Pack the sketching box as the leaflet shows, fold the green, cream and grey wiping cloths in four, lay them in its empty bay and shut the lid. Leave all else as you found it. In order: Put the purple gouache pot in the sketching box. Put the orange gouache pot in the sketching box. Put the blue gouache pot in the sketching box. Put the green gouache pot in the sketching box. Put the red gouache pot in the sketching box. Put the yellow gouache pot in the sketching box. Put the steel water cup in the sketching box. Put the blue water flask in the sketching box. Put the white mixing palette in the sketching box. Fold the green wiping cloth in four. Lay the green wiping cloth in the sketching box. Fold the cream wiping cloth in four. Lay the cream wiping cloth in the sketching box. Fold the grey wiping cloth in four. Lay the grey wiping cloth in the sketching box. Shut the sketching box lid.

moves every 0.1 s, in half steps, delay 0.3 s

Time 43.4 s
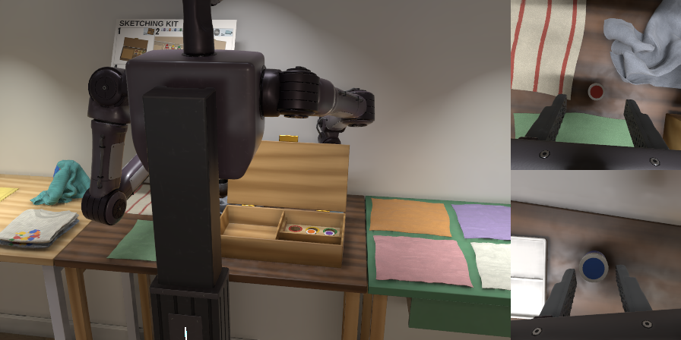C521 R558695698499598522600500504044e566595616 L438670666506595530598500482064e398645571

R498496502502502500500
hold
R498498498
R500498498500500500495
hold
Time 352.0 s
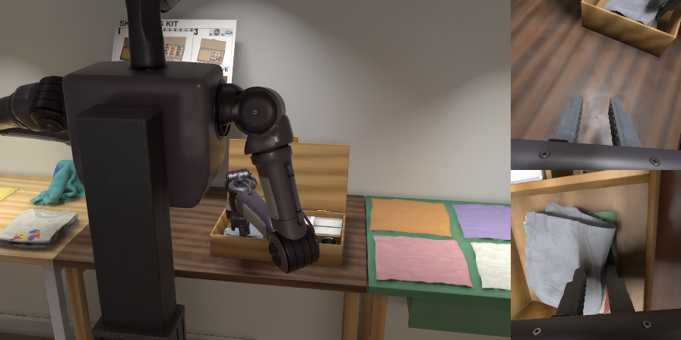C521 R488691611506595531482531407022e515643509 L417668633566574511516500401029e321589575

R502444490508500500500
R501434494517500497500
R501456496513500497500
R500486498504500499500
hold
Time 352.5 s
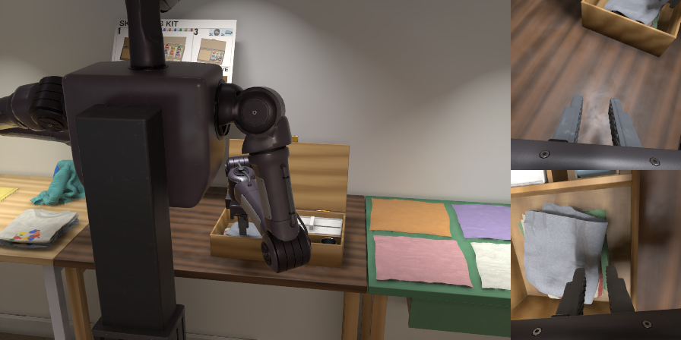C521 R487682608504597523482524405022e513644510 L417668633566574511516500401029e321589575

R500500500
hold
hold
hold
R504498499
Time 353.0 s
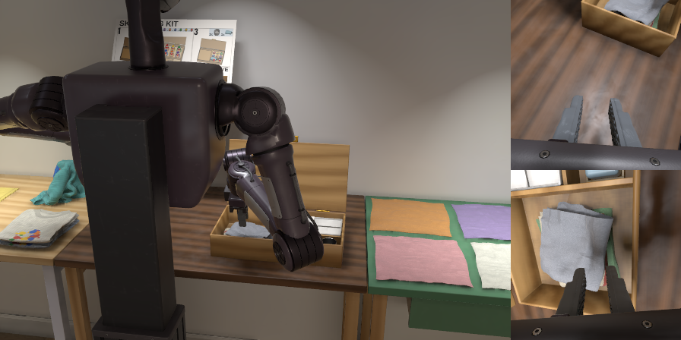C521 R487676608505596529483529406022e518642510 L417668633566574511516500401029e321589575

hold
hold
hold
R503496496 L502494498
R503486496e498488502 L502484498e502488502
R500472498e498470502 L500470498e502472502
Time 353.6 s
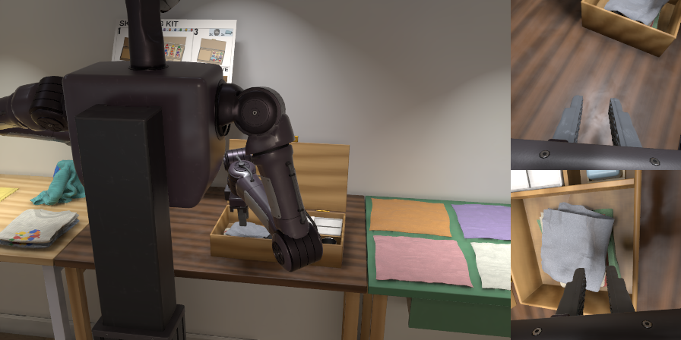C521 R488676608505596529483529406022e518642510 L417668633566574511516500401029e321589575

R500458498e498460502 L501458496e502460502
R500450498e499460504 L501448496e500458500
R502450498e499460506 L502450498e500460500
R502454498e497460504 L502454498e502460502
R500458498e498460502 L501458496e502460502
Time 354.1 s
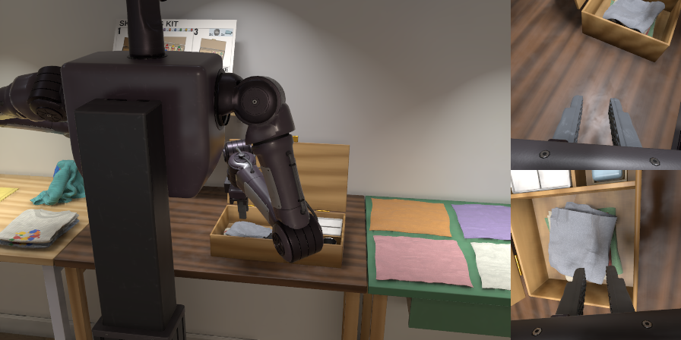C521 R488669608505596529483529406022e518637510 L417660632566574511516500401029e321583575

R500458498e498460502 L501458496e502460502
R502460498e498460502 L501460496e502462502
R503458496e498460502 L502458498e502462502
R501458496e498460502 L502458498e502462502
R500460498e498460502 L503460496e502462502
